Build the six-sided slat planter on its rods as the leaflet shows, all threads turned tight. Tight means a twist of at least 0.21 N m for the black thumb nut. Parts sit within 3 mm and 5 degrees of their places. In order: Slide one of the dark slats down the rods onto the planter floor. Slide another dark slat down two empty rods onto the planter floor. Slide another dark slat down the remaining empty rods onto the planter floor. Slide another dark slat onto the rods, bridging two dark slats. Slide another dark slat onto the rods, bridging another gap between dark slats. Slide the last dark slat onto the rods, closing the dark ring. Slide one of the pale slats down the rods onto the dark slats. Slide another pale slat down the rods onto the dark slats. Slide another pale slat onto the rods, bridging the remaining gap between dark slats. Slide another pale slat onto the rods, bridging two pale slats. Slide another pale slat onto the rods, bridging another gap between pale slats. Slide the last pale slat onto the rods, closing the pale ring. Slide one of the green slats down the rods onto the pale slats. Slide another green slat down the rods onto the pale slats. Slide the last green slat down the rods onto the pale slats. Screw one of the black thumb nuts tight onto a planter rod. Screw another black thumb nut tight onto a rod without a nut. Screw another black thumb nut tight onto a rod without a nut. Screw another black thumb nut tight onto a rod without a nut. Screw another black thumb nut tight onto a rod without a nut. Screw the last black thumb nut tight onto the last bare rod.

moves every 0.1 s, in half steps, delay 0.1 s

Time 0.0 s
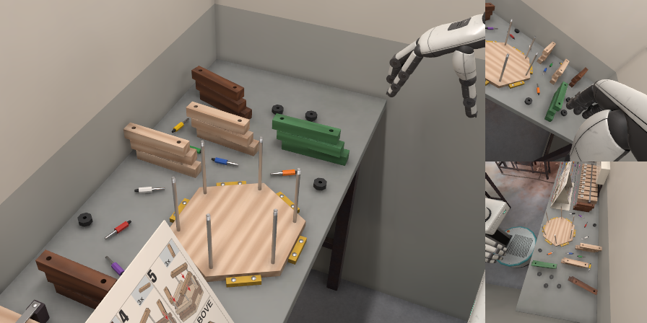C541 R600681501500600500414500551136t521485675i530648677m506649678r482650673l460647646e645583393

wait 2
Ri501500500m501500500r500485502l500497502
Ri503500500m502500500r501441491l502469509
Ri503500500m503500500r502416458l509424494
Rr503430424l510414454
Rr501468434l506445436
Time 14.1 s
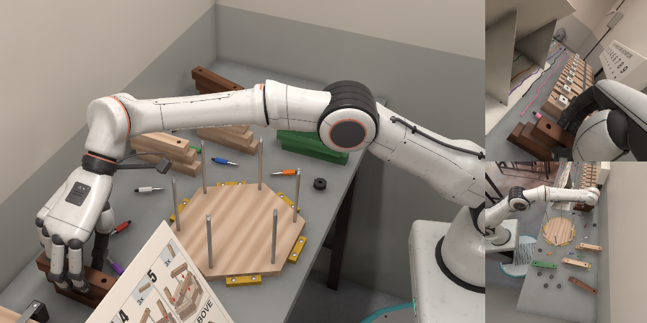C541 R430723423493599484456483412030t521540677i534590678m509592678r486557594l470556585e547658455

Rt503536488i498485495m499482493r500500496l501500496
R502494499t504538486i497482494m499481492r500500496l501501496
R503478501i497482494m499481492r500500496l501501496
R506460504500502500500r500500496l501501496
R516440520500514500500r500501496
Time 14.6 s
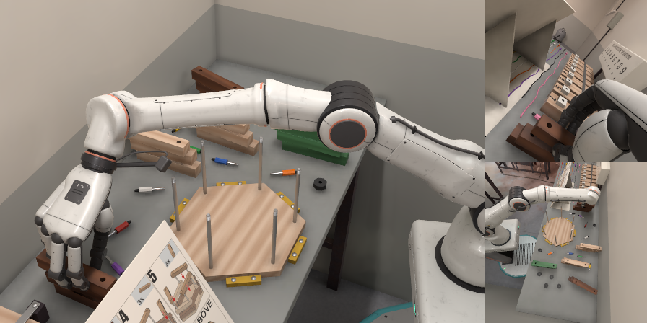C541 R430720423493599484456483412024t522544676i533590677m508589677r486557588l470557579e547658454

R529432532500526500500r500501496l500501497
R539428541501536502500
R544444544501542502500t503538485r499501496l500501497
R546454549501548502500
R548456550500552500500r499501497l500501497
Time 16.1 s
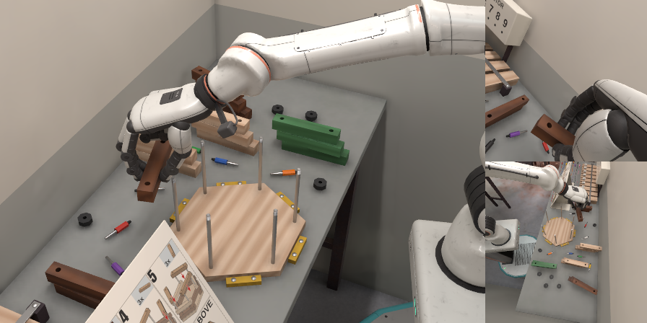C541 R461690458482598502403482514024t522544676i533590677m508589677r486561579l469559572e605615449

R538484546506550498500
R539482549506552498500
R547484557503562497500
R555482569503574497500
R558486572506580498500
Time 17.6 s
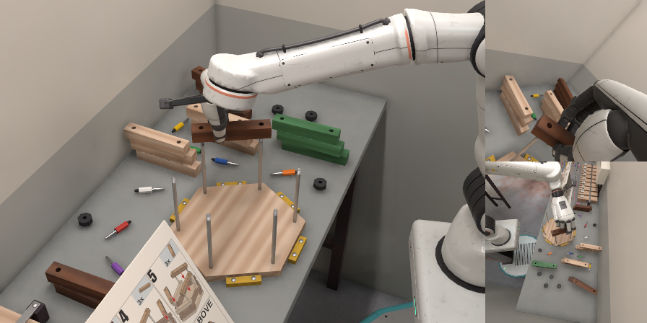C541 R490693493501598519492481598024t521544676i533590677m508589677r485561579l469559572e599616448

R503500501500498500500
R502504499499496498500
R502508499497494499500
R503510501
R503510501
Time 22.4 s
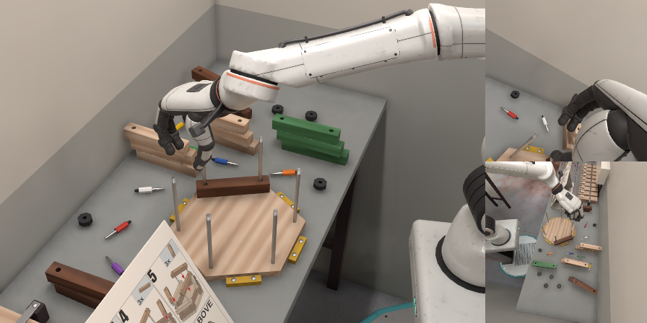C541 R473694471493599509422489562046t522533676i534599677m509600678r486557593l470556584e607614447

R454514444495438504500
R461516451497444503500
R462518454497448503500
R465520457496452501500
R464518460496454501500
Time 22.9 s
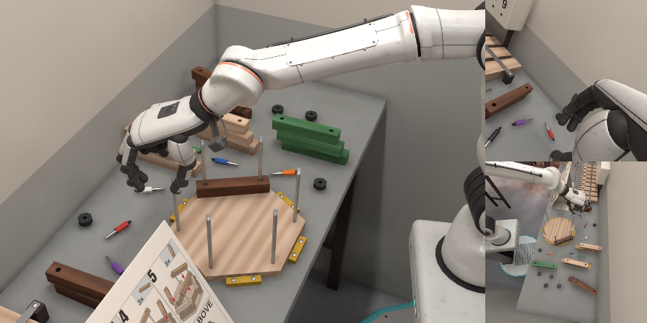C541 R461698456491600503401490512046t522533676i534599677m509600678r486557593l470556585e602616449

R464520460496454501500
R465522457496454501500
R465526455496450501500
R461530452496446501500
R458534449496442501500
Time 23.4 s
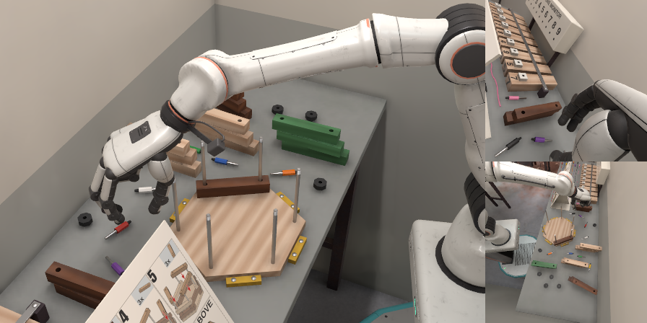C541 R451704444491600498406491467046t522533676i534599677m509600678r486557593l470556585e588620451

R457536446496438499500
R454540444497436499500
R457542447497440499500
R465540455496448499500
R470536464496454499500
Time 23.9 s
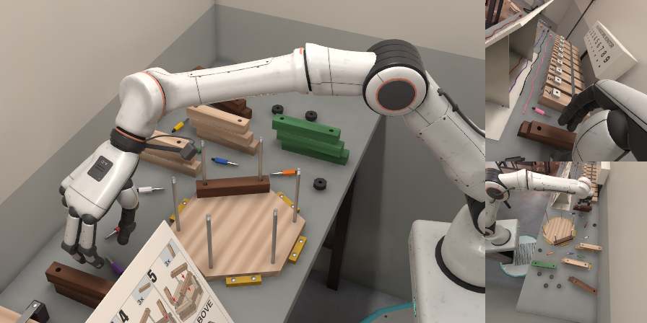C541 R440712430495600495434492425046t522533676i534599677m509600678r486557593l470556585e563637453

R474536469498460501500
R484536478498474501500
R493526486497484499500
R498512494
hold
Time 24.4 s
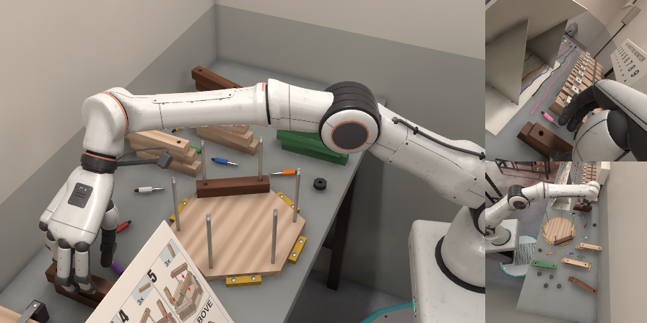C541 R434721422497600492461492408046t522533676i534599677m509600678r486557593l470556585e547657453

hold
hold
R501518502t500504501i500497501m500495500
R501536502
R503542501t500505500i500496500m500495500
R503532501t500506500i500494500m500495500
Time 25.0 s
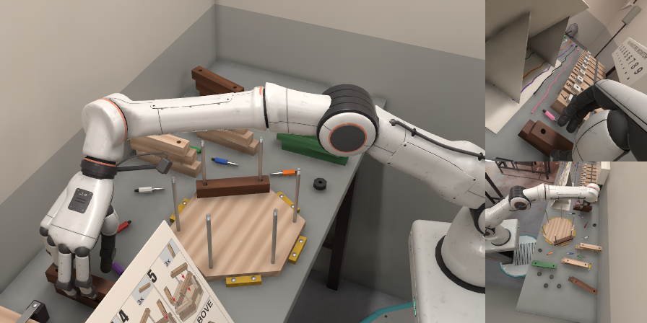C541 R433725422497600492461491408040t522535677i534597678m509596678r486557593l470556585e546659453

R503518501t500506500i500494500m500495500
R503510501i500495500m500495500
Rt500505500i500494500m500495500
Rt499500500i500494500m500499500
Rt501515496i499493498m499494497r500501499l500500498
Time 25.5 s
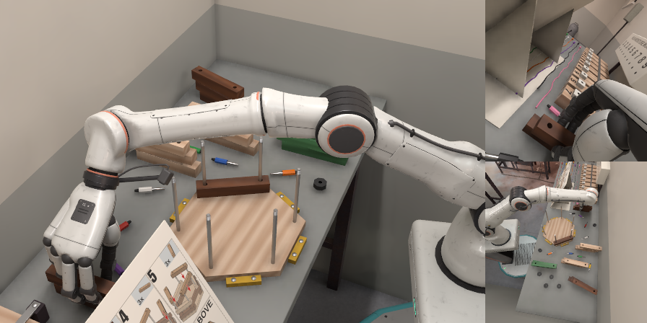C541 R433731422497600492461491408028t522541677i534590678m509590678r486557593l470556585e546659453

Rt503530490i498488495m499488494r500500496l501500496
Rt504542484i497483493m499482492r500500496
Rt504540484i497482493r500500496l501501496
R503494501i497481493m499482492r500500496l501501496
R503478501r500501496
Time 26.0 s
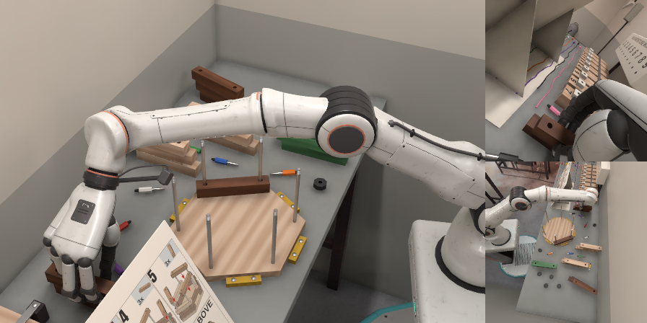C541 R433731422497600492461491408024t522544677i534589678m509589677r486557589l470556580e546659453

R506458504500502500500r500501496l500501497
R521430510501506502500r500501496l500501497
R537412519501510502500
R552408526499514503500m499481492r499501496l500501497
R561422533498518501500
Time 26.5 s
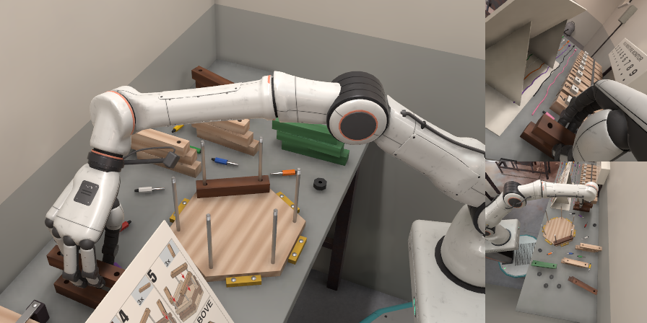C541 R437718424496600492457491410023t522544676i534589678m509589677r486558583l470558575e552650453

R569434537500522500500
R578436539500524500500r500502499l500501499
R585440541500526500500
R591446545500528500500
R594452547500530500500r500502499
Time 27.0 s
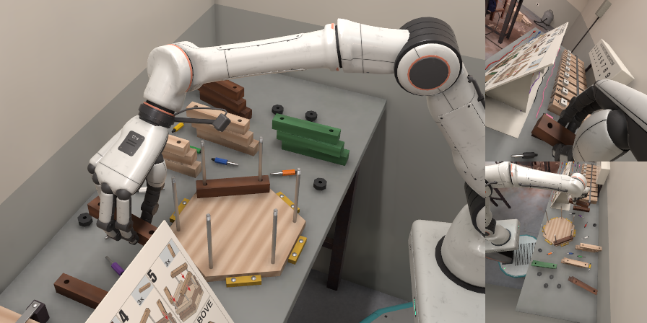C541 R456700434492599492439489422023t522544676i534588678m510589678r486560580l469559573e578626454

R594462548500532500500
R589474546502530499500
R568494535502522499500
R541508519502512499500
R518512508501506497500
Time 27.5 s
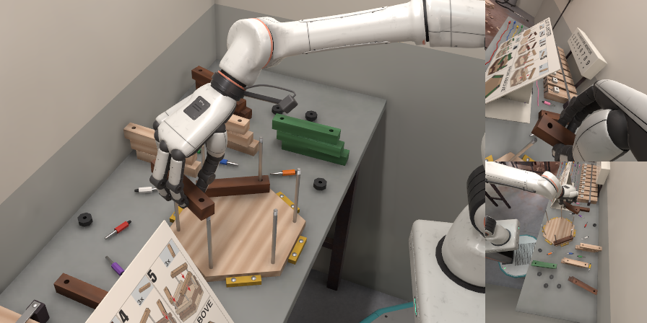C541 R479692445488599494420487441023t522544676i534588678m510589678r486561580l469560572e608614451

R506504504
R501500502
hold
hold
R502498499502500499500
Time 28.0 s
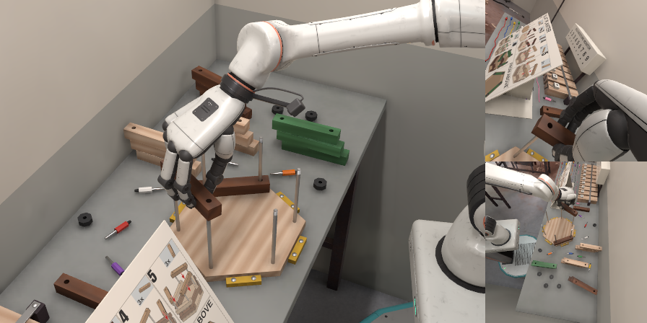C541 R481694447489599494419488443023t522544676i534588678m510589678r486561580l469560572e610614450

R502500499
R502502499503502501500t505539485
R504506501
R504508501
R503510501
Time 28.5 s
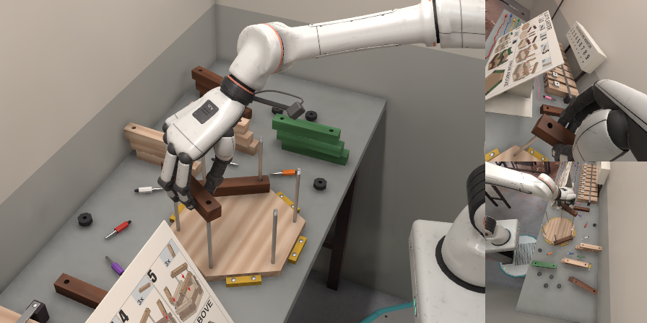C541 R481695446489599496418489444023t522544677i534589678m510589678r486561580l469560572e611614450

R501508502
R503508501
R504510501
R504510501
R503510501
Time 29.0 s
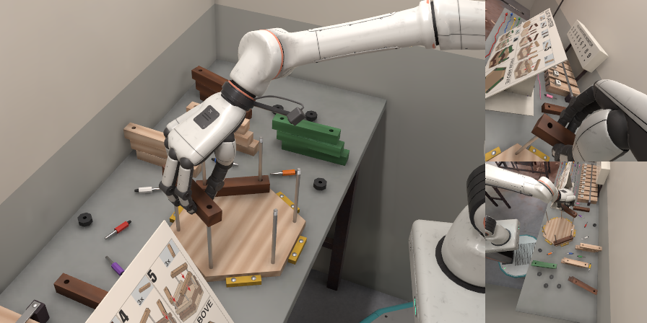C541 R481698446489599496418489444023t522544677i534589678m510589678r486561580l469560572e610614450

R503512501
R503510501
R504504501
hold
hold
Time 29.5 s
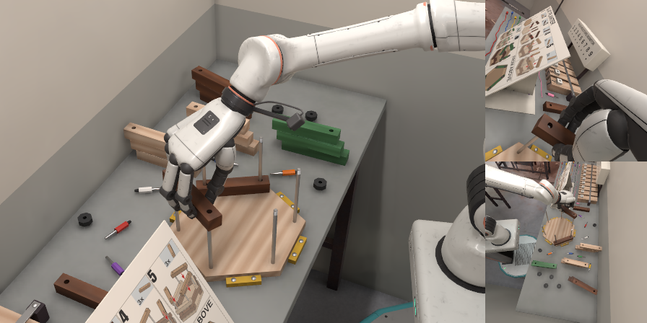C541 R481700446489599496418489444023t522544677i534589678m510589678r486561580l469560572e610614450

hold
R501516502
R501536502499500498500
R500556500500502494500
R500566500
R500572500501500496500
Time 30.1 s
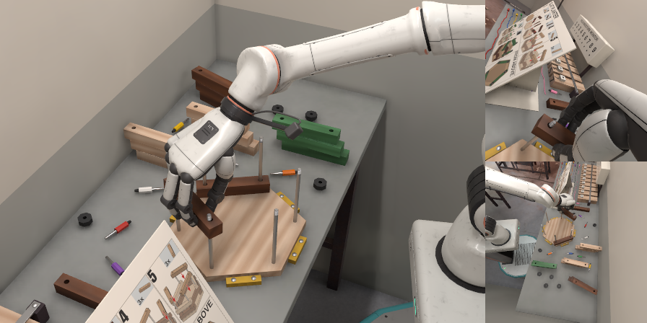C541 R481708446491600496418491444023t522544677i534589678m510589678r486561580l469560572e607615451

R501572502
R501570502
R501570502500500500500
R500558500
R503544501
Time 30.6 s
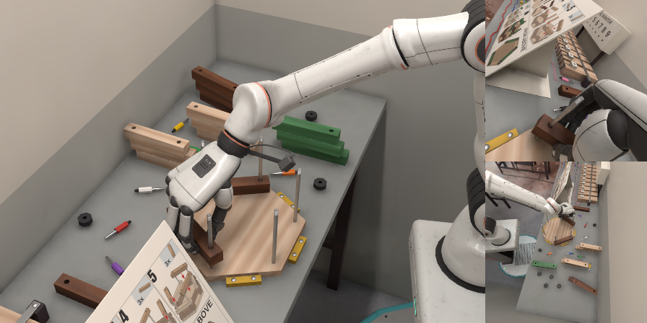C541 R481728446494600496418493444023t522544677i534589678m510589678r486561580l469560572e598617453

R503520501
hold
hold
hold
R502500499t503520494i498490497m499490496
Rt499500500i500499500m500499500
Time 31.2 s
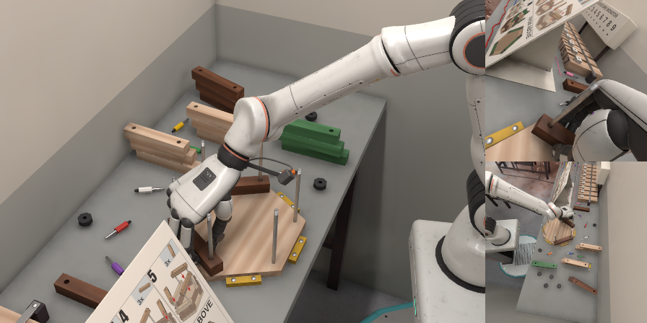C541 R481734447494600496418493444023t522544677i534589678m510589678r486561580l469560572e595618454

Rt500499500i500501500m500501500
R503498501t500499500i500502500m500502500
R503496501t500499500i500502500m500502500
R503490501t500498500i500503500m500502500
R500476500t500492500i500508500m500508500r500497504l501497503
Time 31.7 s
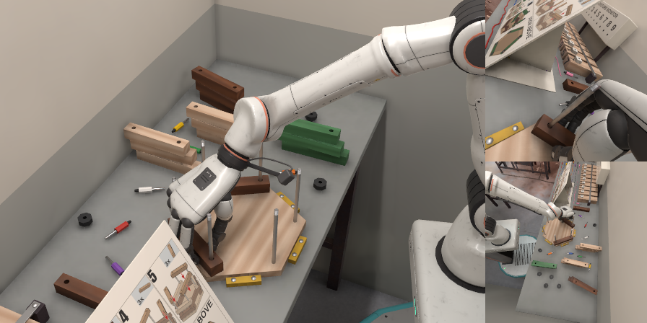C541 R481734446494600496418493444029t522541677i535591678m510591678r486561580l469560572e595618453

R495458498t500492500i499508500m500508500r500496505l500498504
R474440482501492497500m499506500r500497510l501497508
R447430466504484494500t500498500l500500505
R423448452506476493500r500499505l501500503
R407468443506470493500r500500503l501500502
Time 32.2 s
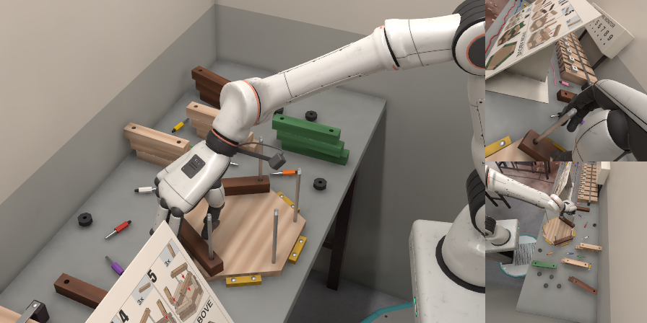C541 R475722443496600497421495439045t522533677i534600678m509600678r486557589l469556580e594618453

R407492443505470492500r500500503l500500502
R415506448506472493500t500501500l500500502
R420512450505474496500r500500502l500500502
R430516455504476499500
R438522459504478499500
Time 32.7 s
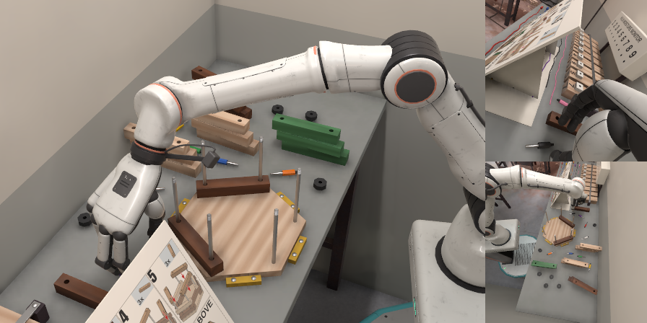C541 R452719429504600504440505420045t522533677i534600678m509600678r486557593l469557583e566634450

R444526463504480499500l501499501
R450528469504484499500
R465532479502488499500
R479526489501492502500
R490514495
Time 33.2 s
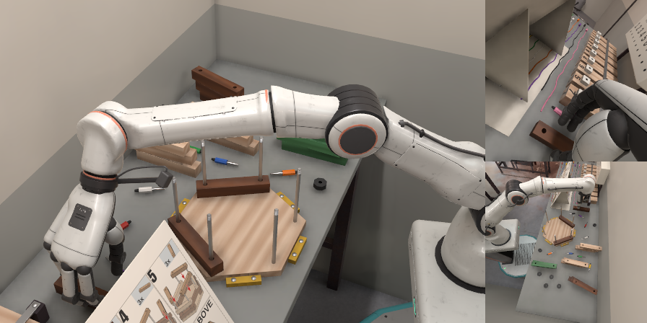C541 R437726420506599509454511412045t522534677i534600678m509600678r486557594l470556584e547656447

hold
hold
R503496503500500500500
hold
R503498501
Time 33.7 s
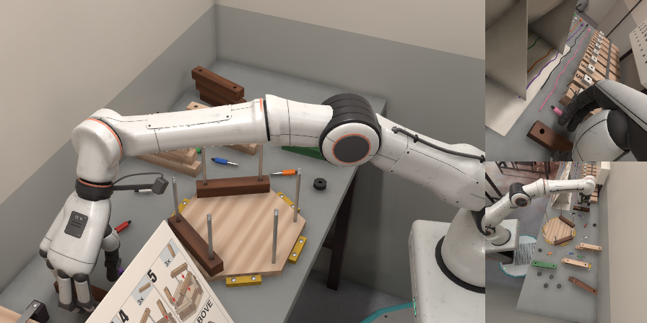C541 R436728419505599509456511411045t522533677i534600678m509600678r486557594l470555584e546659446

R503508501t500506500i500495500m500495500
R503526501
R501538502t500506500i500495500m500495500
R503534501t499505500i500495500m500495500
R503524501t499505500i500495500m500495500
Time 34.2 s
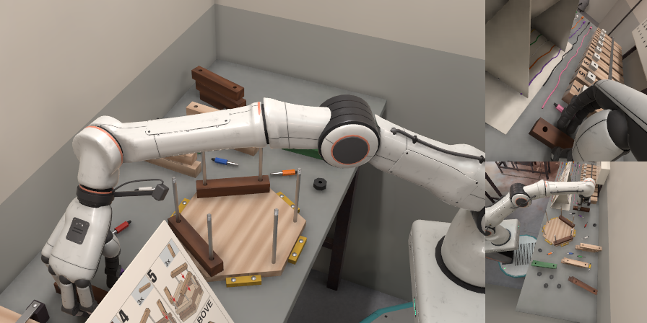C541 R436733419506599509456511411034t522539677i534595678m509595678r486557594l470555584e545660446

R503512501t500505500i500495500m500495500
Rt500500499i500498500m500499500
R503500501t501514496i499494498m500495498r500500498l500500499
Rt503529491i498488496m500488495r500500496l500500497
Rt504540485i497482494m499482492r500500496l501501496
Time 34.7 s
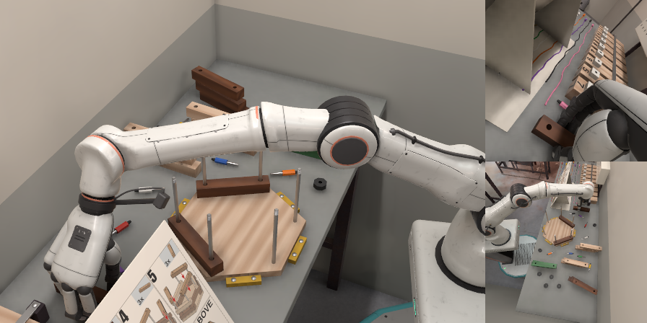C541 R436737419505599509456511411027t521542677i534590678m509590678r486557593l470555584e545660446

Rr500500496l501501496
Rt504538485i497480493m499481492r500500496l501501496
Rr500500496
R503490501r500501496l500501497
R503472501r499501496l500501497
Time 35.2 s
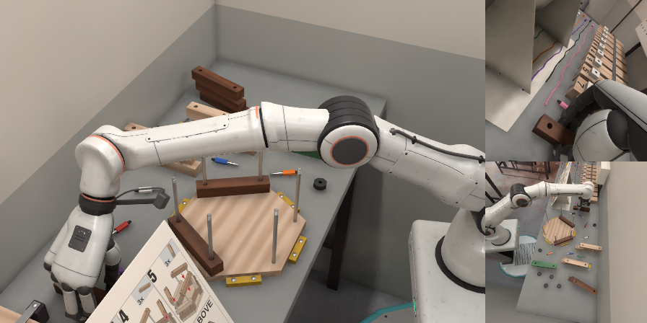C541 R436737419505599509456511411024t521545676i533590678m509590678r486557587l470557578e545660446

R508444504500502500500
R522414509501508502500r499501496l500501497
R538400516501514502500
R550408520498520501500
R555426522498526501500r500502499l500501499
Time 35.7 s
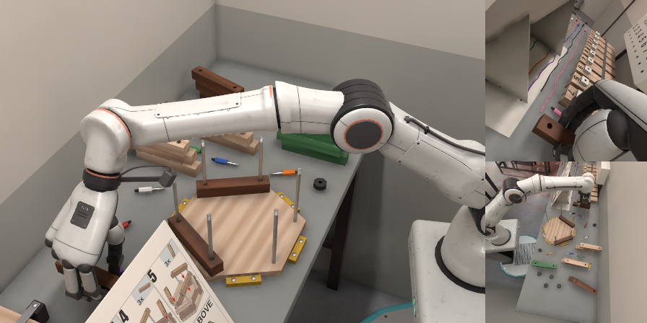C541 R440721421505599509451510414024t521545676i533590678m509590678r486558581l469559573e552649447

R564432523500532500500
R571434525500534500500
R578438527500538500500r500502499
R584442531500542500500
R589446533501544502500
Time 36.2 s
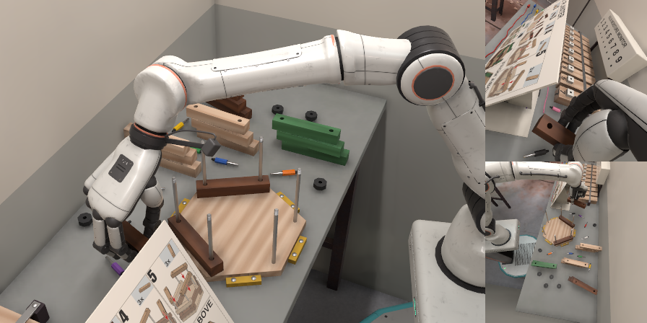C541 R457704427506600506427509432024t521545676i533590678m509590678r486560580l469560573e577626448

R596448535503546501500
R601452537502550499500
R604458539502552499500
R611462542502556499500
R616468543503558501500
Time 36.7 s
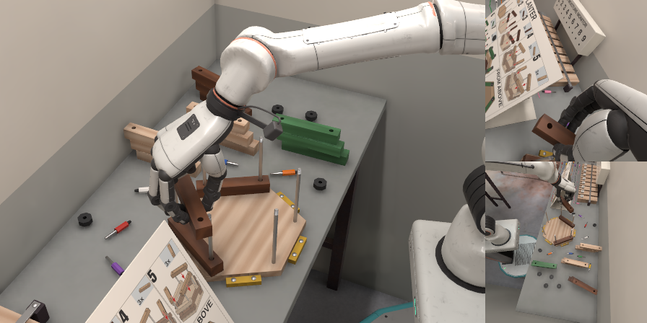C541 R483691436506600502404506471024t521545676i533590678m509590678r486561580l469560572e612614448

R618474544504562501500
R618488542506562498500
R611506542506562498500
R590522535503552497500
R555534522503532497500
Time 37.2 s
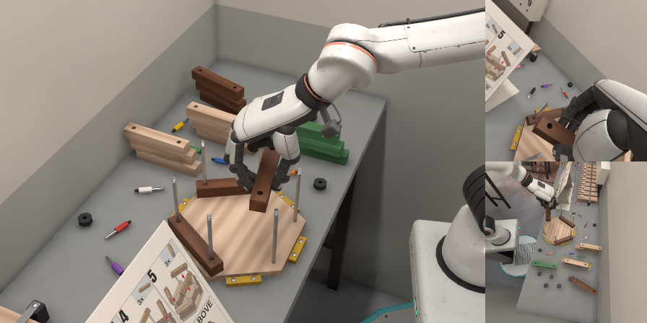C541 R514688447504600500404504528024t521545676i533590678m509590678r486561580l469560572e647616449

R523532511504512494500
R505518502
hold
hold
hold
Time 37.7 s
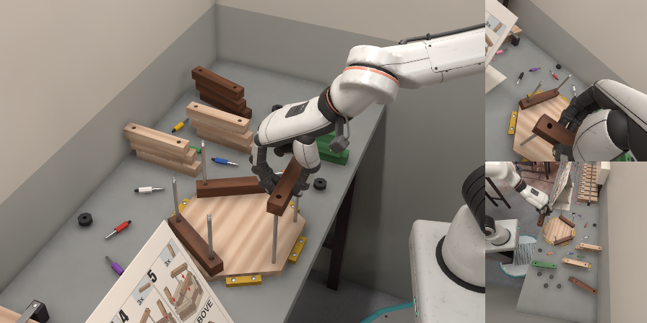C541 R522694450505600500409505542024t521545676i533590678m509590678r486561580l469560572e653618450

hold
hold
R499500503
R499502503
hold
hold
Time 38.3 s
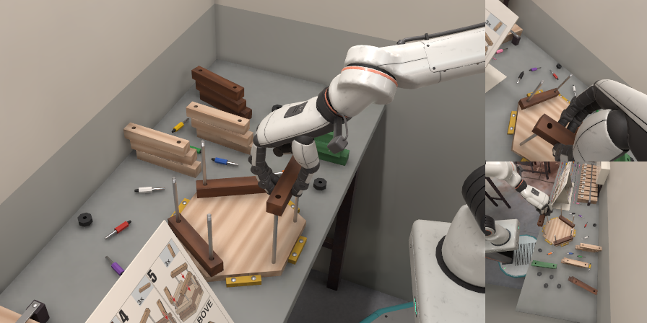C541 R522694450506600501409505542024t521545676i533590678m509590678r486561580l469560572e652618450

R500498500
hold
R500502500501502502500
R500506500501502504500
R500508500
R501510502
R501510502
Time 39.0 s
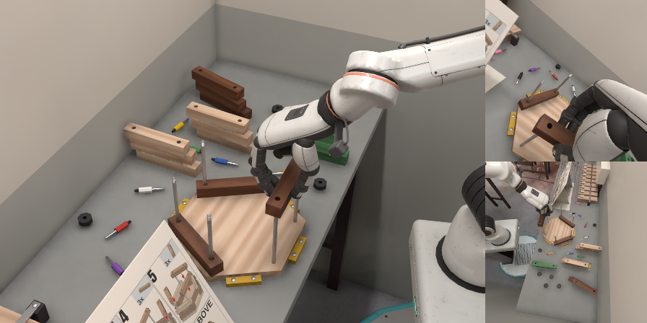C541 R522695450504600501410503543024t521545676i533590678m509590678r486561580l469560572e652618450

R500510500
R500510500
R500512500
R501510502
R501510502t505537486i498480493m498480491
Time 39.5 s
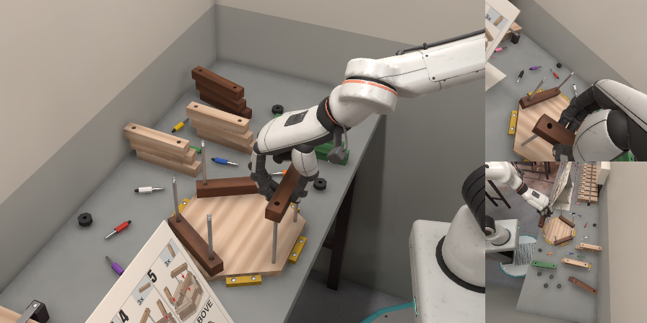C541 R522699450504600501410503543024t521545676i533590678m509590678r486561580l469560572e652617450

R503510501
R502508499
R500502500
hold
hold
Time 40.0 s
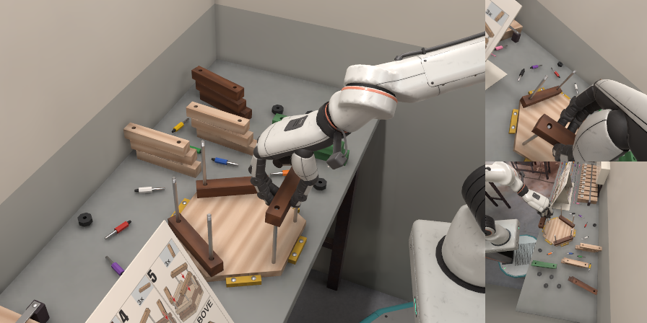C541 R522701450504600501410503543024t521545676i534590678m508590678r486561580l469560572e652617450

R501516502498500501500
R501536502497500499500
R499556503497500497500
R499568503495500498500
R499574503495500498500
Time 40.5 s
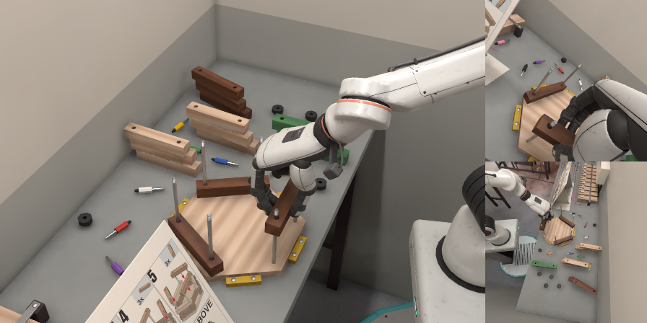C541 R521710450506600499410506542024t521545676i534590678m508590678r486561580l469560572e649617450

R501570502
R501572502498500501500
R501568502
R501560502
R501546502
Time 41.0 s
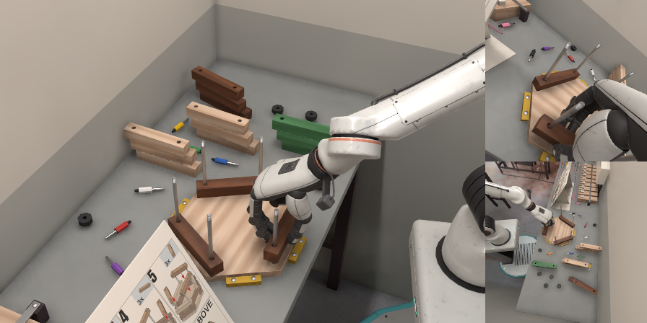C541 R521729450507600497410508542024t521545676i534590678m508590678r486561580l469560572e640614448

R501522502
hold
hold
R500500500
hold
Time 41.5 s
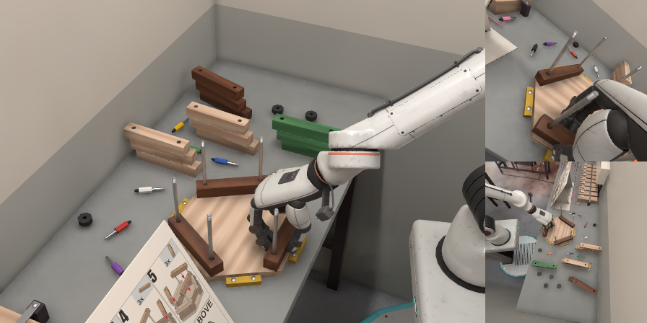C541 R521734450506600497410507542024t521545676i534590678m508590678r486561580l469560572e637614448

hold
Rt504528490i497485495m500485494
R501502502t501510497i499495498m500495498
Rt500499500i500501500m500501500
R501500502t500499500
R502496499t500499500i500502500m500502500
R500492500t500499500i500502500m500502500
R500478500t500494500i500506500m500506500r500499502l500499502
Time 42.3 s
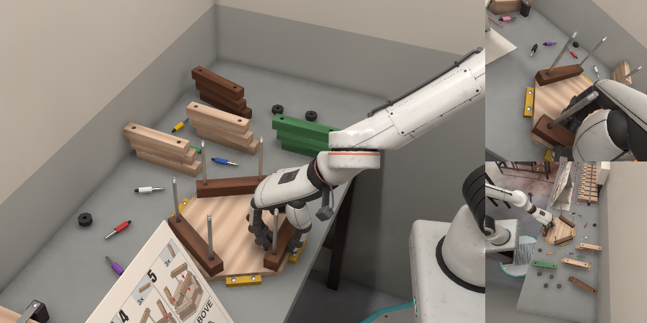C541 R521733450506600497410507542029t521542677i534592678m509592678r486561580l469560572e637614448

R501458502t500490500i500508500m500508500r500500505l500500504
R500426506t500492500i500506500m500506500r500498505l500498505
R497400516t500496500i500502500m500502500r500497509l501497508
R490388538
R485392565r499501505l501500504
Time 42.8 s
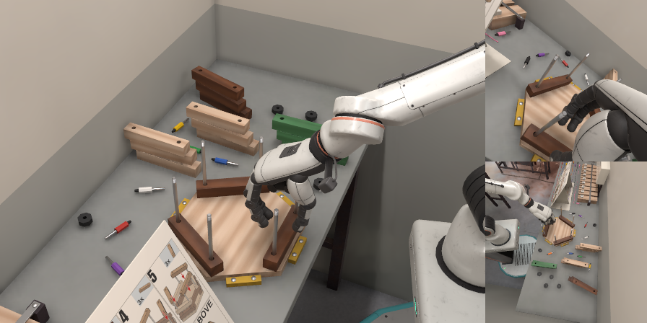C541 R521716453506600497410507542045t521533677i534600678m509600678r486558588l469556580e645615448

R480414590r500500503l501500502
R475432611r500500503l501500502
R474456620t500501500r500499502
R472470627r500499501l500499501
R473484629502500499500
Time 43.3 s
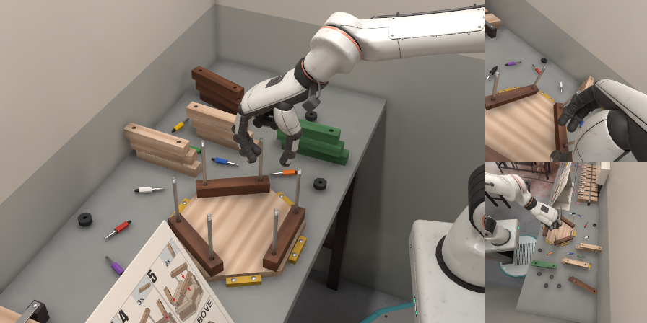C541 R515696479507600496409508542045t521533677i534599678m509599678r486558593l470556584e641615443

R471492630504496501500
R471500630506486500500
R471506630509474501500
R472512632511466500500
R473516629511460502500
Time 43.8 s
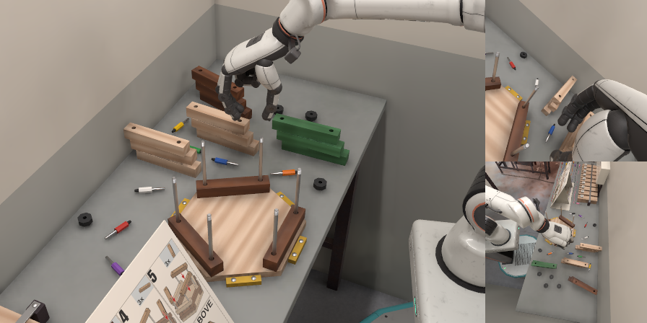C541 R507695514508600500404507528045t521534677i534599678m509599678r486557593l469555584e620613450

R475520624512456504500
R476522622512452504500
R476526615513448506500
R476530615514444508500
R479532612514444508500
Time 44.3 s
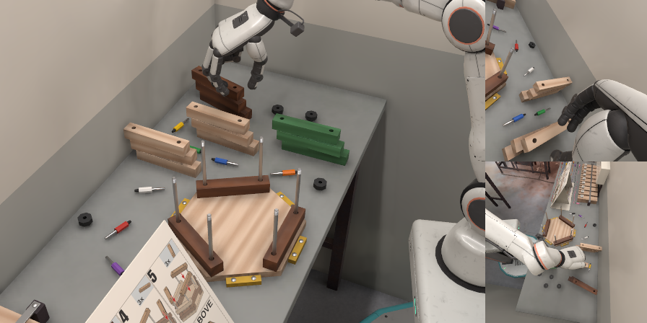C541 R500700544503599511401505490044t521534677i534599678m509599678r486557593l469555584e600619472

R483532600512448509500
R485530587510450509500
R488528572507456508500
R488528560507462506500
R490526555507464506500
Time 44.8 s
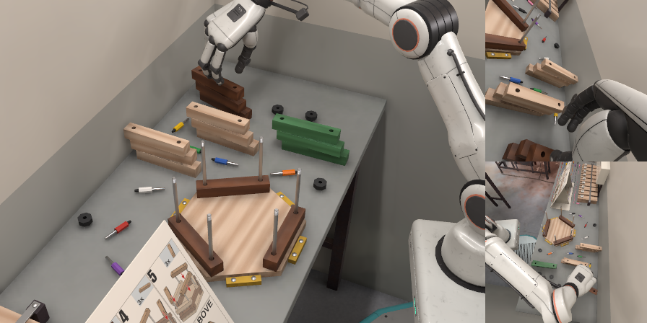C541 R494708572487597518419500441044t521534677i534599678m509599678r486557593l469555584e586639498

R494526543505470507500
R498526529504478505500
R498518513503488501500
hold
hold
